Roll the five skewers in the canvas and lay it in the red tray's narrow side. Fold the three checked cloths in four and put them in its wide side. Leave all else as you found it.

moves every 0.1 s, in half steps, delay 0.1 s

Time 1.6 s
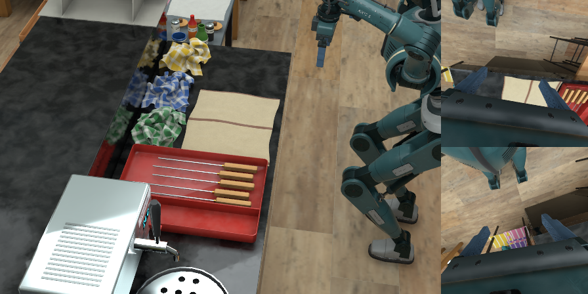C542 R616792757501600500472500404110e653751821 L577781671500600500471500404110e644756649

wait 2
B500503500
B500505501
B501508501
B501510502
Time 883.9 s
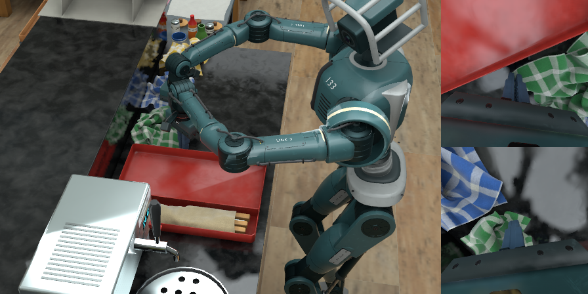C542 R467837655500600500593500462000e528774699 L471837623500600500431500572000e508780558

hold
R499502502 L499502502
hold
hold
R503496502500496500500 L502498501
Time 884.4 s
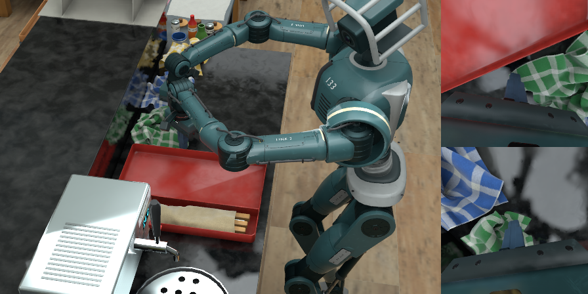C542 R467837655500600500593500462000e528774698 L471837623501600500431501572000e508780559

R507490504500492500500 L503492499
R509484504500492500500 L506484499
R514480505500492500500e506482516 L508478498
R515476506500490500500e506478516 L508478498
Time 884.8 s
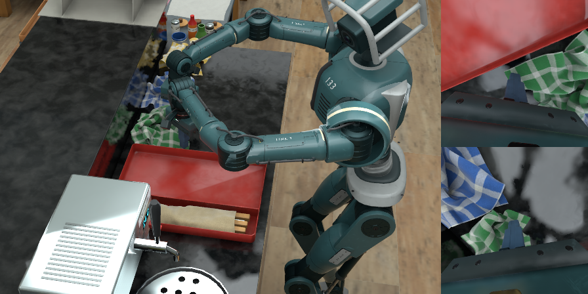C542 R468835656500600500594500467000e528773700 L472835623501600500431501572000e508780558

R515476506500490500500 L508478498e500482493
R515478506500492500500 L508476498e500482493
R514478505498492499500 L508478498
R511482505498490499500 L506484499
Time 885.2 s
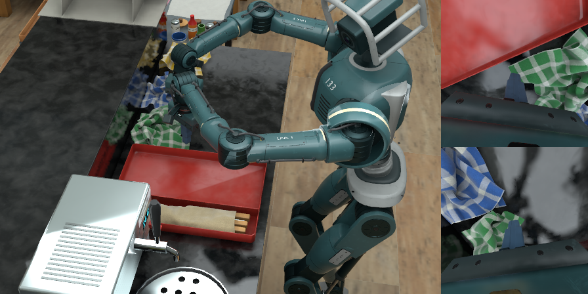C542 R472830657500600500596500474000e530769704 L474830623500600500431500572000e508777557

R509488504500490500500 L503488499
R506494502 L503494499
hold
hold
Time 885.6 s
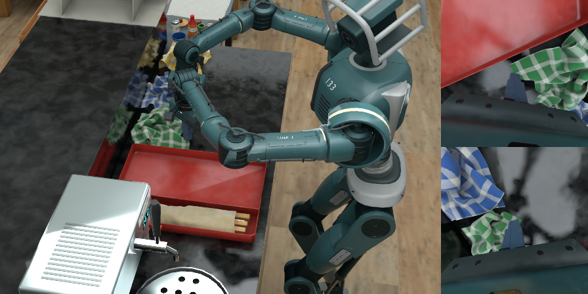C542 R473827658500600500598500479000e531768707 L474827623500600500431500572000e508775556

L500500500
R498500499501500498510 L500500500500500500510
R497502498500502500500 L497500501
R495502497500506500515 L493502503500500500517
R492502494500508500500 L491506503
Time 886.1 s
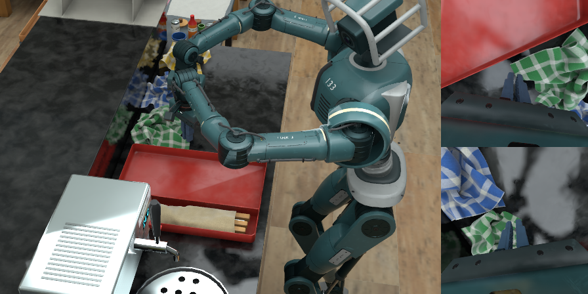C542 R473827658500600500598500478010e531768706 L474827623500600500431500572010e508775556

R491504492500508500510 L487506501500500500510
R491506492500506500500 L487506501
R490504493500506500510 L489508502502500501510
R492504494500506500500 L491508503
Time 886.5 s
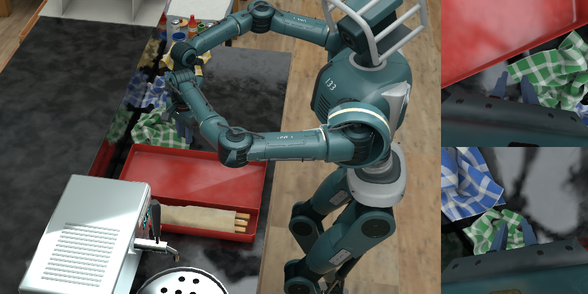C542 R471828656500600500596500473029e530768703 L472829623501600500431501572029e508776558

R495506497500506500500 L492508502
R498510499 L497510501
R498514499500502500500 L500514500
R500518500 L500518500
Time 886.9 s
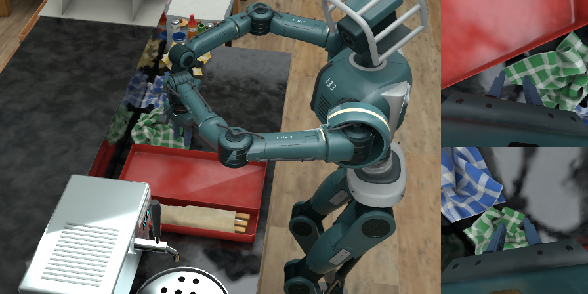C542 R470830655500600500595500469038e529769702 L470831624500600500431500572038e508777559

R500522500 L500520500
R499524502 L500520500
R500522500 L500518500
R500518500 L500516500
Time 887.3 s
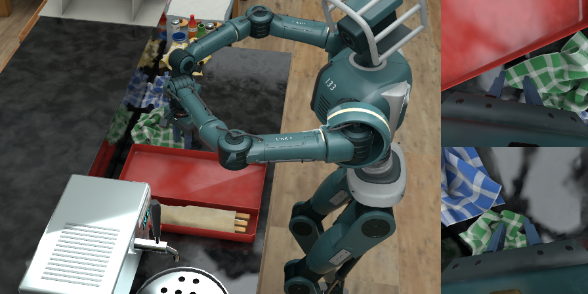C542 R470834655500600500595500469038e529772701 L470835624500600500431500572038e508779559

R500516500 L500512500
L500508500
hold
hold
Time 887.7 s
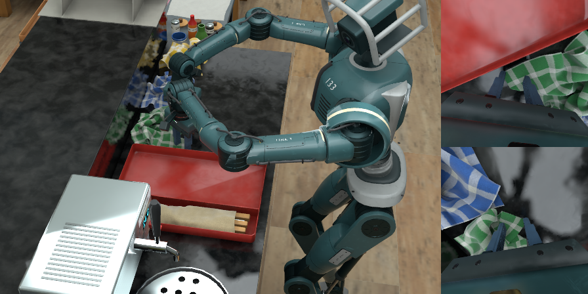C542 R470837655500600500595500469038e529773701 L470837624500600501431499572038e508781559

L500504500498500499500
hold
R500502500500500500496 L500504500498500499496
R497502501
L499504502
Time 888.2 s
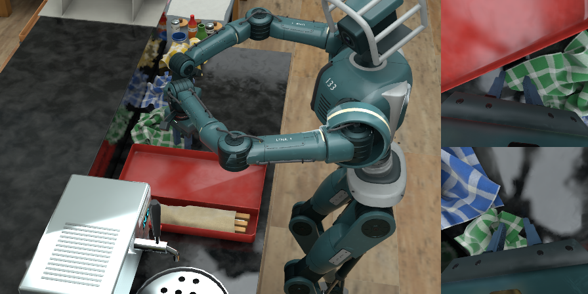C542 R470837655500600500595500469034e529773701 L470837624500600500431500572036e508780559

hold
hold
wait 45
R500502500500500500495 L500504500500500500495
R497502501
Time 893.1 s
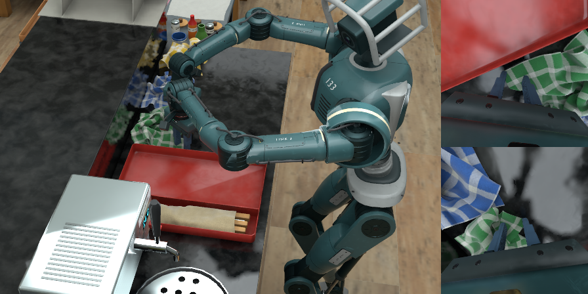C542 R470837655500600500595500469034e529773701 L470837624500600500431500572033e508780559

hold
hold
hold
R500502500500500500495 L500504500498500499495
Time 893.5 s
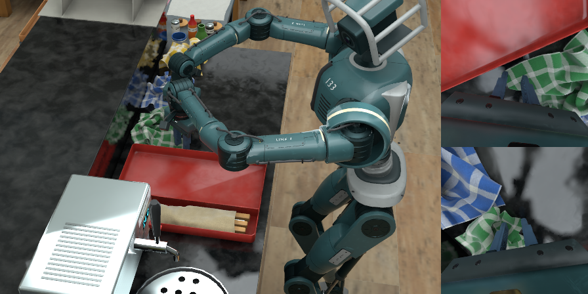C542 R469837655500600500595500469029e529774701 L470837624499600500431499572028e508780559

hold
L500504500
R497502501
R497502501498500499495 L498504499501500498496
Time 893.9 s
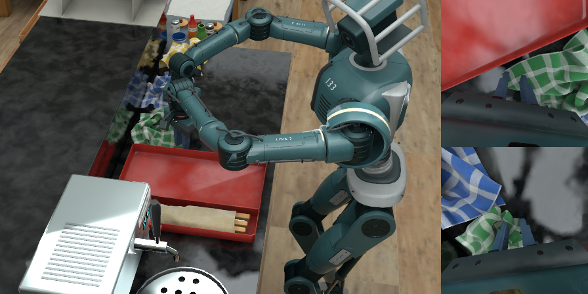C542 R469837655500600500595501469024e529773701 L470837624499600500431500572023e508780560

hold
L500504500498500499500
hold
hold
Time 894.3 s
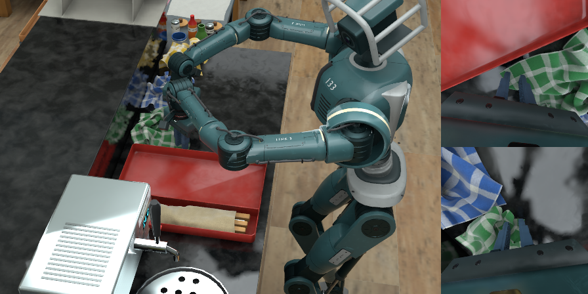C542 R469837655500600500595500469019e529774701 L470837624500600500431500572019e508781560

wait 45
R499502502500500500495 L500504500500500500495
R497502501
L498504499
L498504499
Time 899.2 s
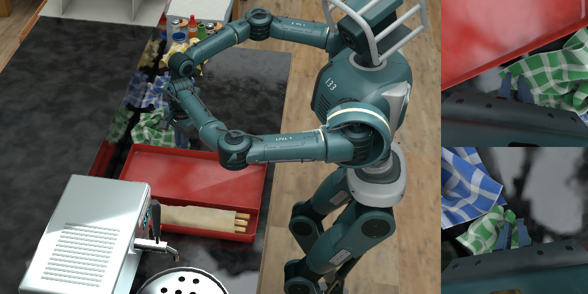C542 R469837655500600500595500469014e529774701 L470837625499600500431499572014e508780560

hold
hold
R499502502500500500496 L500504500498500499496
R497502501
hold
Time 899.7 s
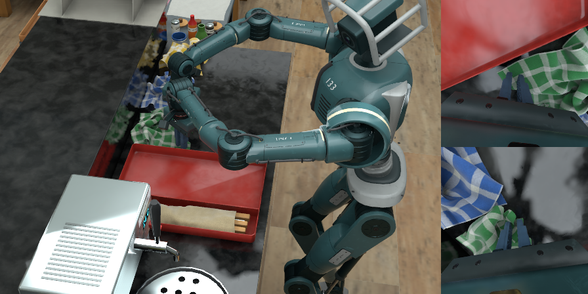C542 R469837656500600500595500469010e529774701 L469837625500600500431500572010e508780560

L498504499501500498497
hold
L501504498498500499505
hold
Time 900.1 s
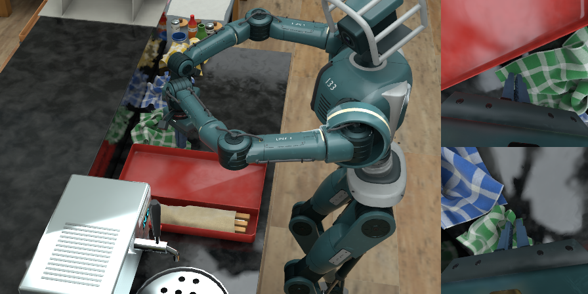C542 R469837656500600500595500469010e528774701 L469837625500600501431500572005e508781560

hold
R500502500500500500497 L500504500500500500497
R497502501 L499504502
hold
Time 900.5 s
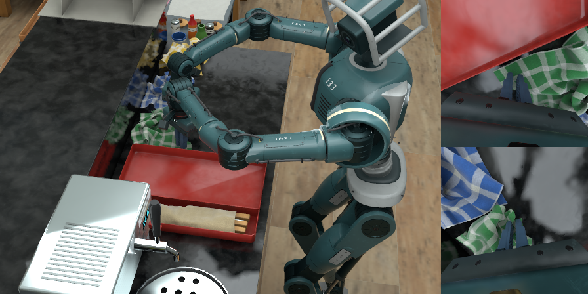C542 R469837656500600500595500469004e528774701 L469837625500600500431500572006e508781561

R499502502500500500504 L500504500498500499504
hold
R497502501500500500497 L500504500500502500497
L497504501
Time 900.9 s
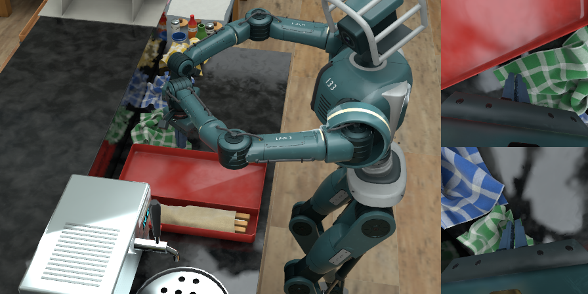C542 R468837656499600500595500469005e528774701 L469837625500600500431500572004e508781561

hold
hold
hold
R500502500501500498505
hold
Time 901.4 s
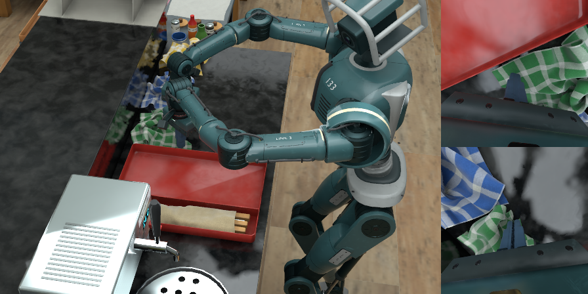C542 R468837656500600500595500469003e528774701 L469837625499600500431500573000e508781561

hold
hold
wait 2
R503500502498492499500 L504504501
R510498507498484499500 L508504503
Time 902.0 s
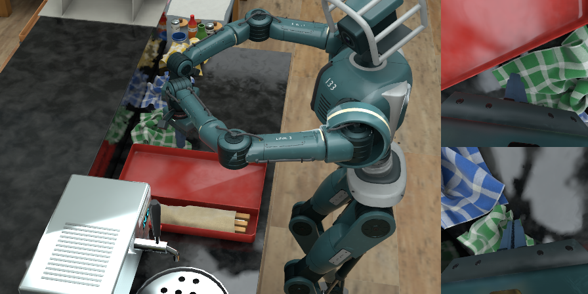C542 R468837656500600501595500469003e528774700 L469837625500600500431500573000e508781561

R515494510500480500500e506488519 L512504503
R517490511500480500500 L514504505e499498502
R520490513500480500500 L517504504e499496502
R522490515500480500500 L520506506e501496496
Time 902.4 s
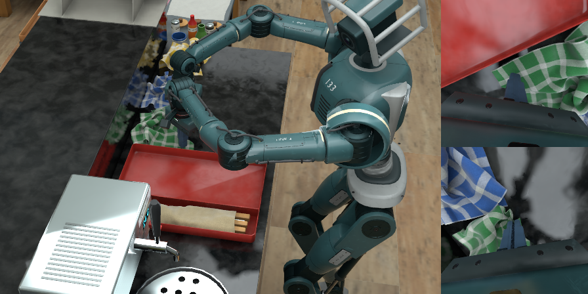C542 R471836658500600500598500482003e530772704 L471837626499600500431500572000e508780561

R523490516500480500500 L520504506
R523488516500482500500 L518504505
R523488516500482500500 L518504505
R523490516500480500500 L518504505
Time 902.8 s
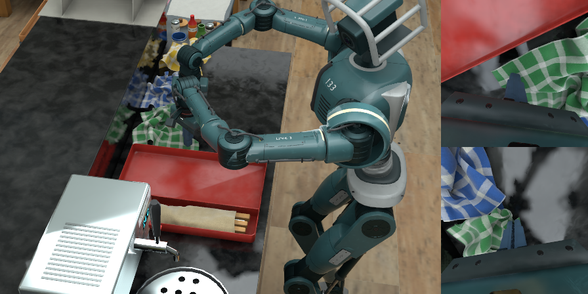C542 R476834661500600500600500497003e532770711 L475837627499600500431499573000e508780560

R522490515500480500500 L517504504
R519492515501482498500 L515504503
R517494514501480498500 L514504500
R515496513500480500500 L511504498499500497510
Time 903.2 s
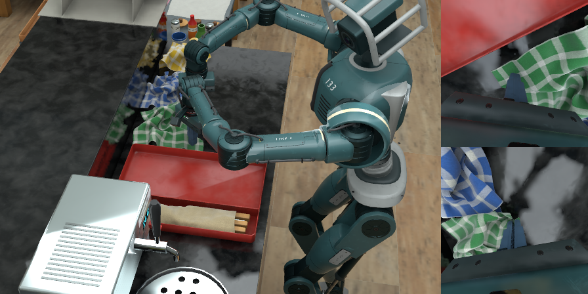C542 R481831665500600500599500511003e535769716 L478837629499600500431499573000e508780560

R512498511500484500500 L508500498
R510500510500488500500 L507496497500500500516
R509502508500488500500 L504488493
R508502510500490500500 L504480493500500500509
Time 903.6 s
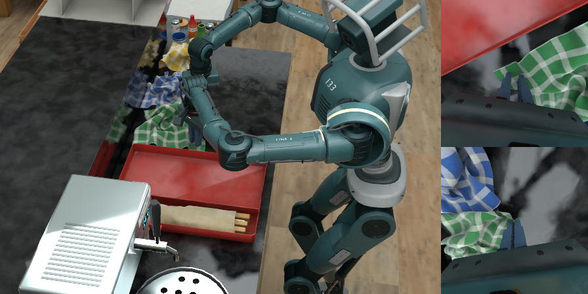C542 R484831667500600500597500524003e537769720 L480837628500600500431500573018e508780559

R507500507501490498500 L504476493
R507500507501488498500 L502478494500500500509
R505500506500488500500 L502482494
R504500505500490500500 L503486495
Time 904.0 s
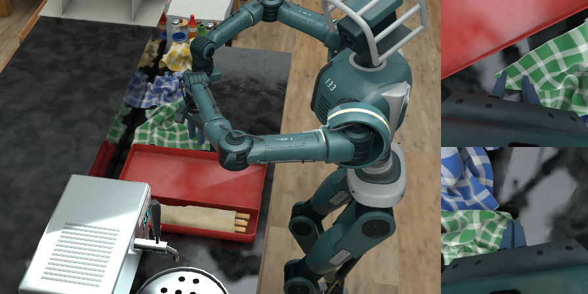C542 R485831669500600501595500532003e538769722 L481832627500600500431500573035e508778557

R501500503500494500500 L501492498
hold
R500502500 L500500500
hold
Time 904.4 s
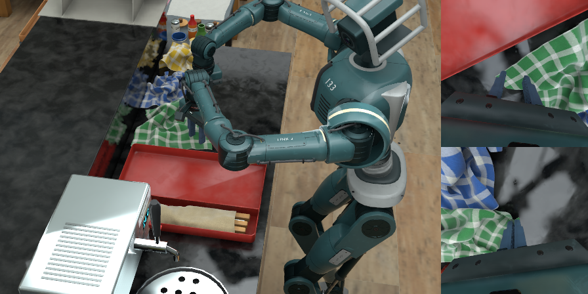C542 R486831670500600500593500537003e539769722 L481830626500600500431500573035e509777556

hold
hold
L504500501500494500500
L509502501500488500500
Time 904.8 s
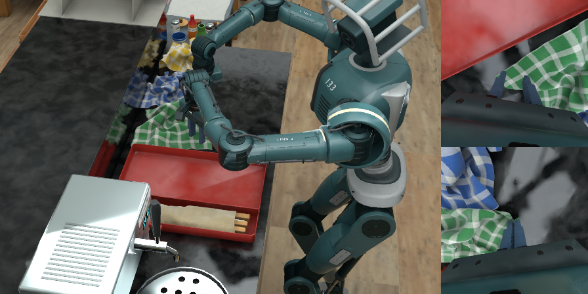C542 R486831670500600500593500537003e539769723 L481830626500600500431500572035e508777556

L515504503500486500500
L518504502500486500503
L518504502502486501500
L516504501502486501500
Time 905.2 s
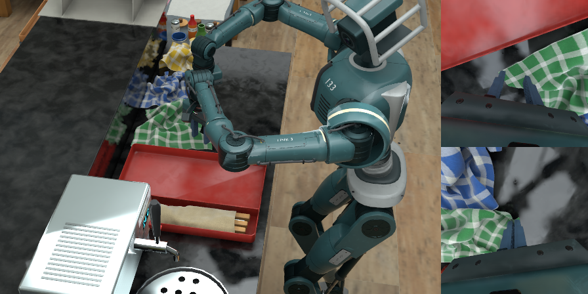C542 R486831670500600500593500537003e539769723 L485831627499600500423499564038e509777556

L512504501500486500500
L509506501500488500500
L506510502500492500500
L503512499
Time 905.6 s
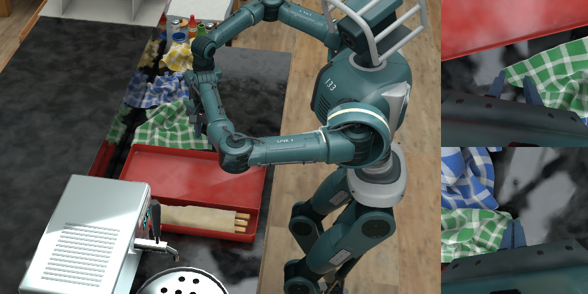C542 R486831670500600500593500537003e539769723 L487832627499600501418499557038e509778555

L500514500
L498516499
L500516500
L500514500
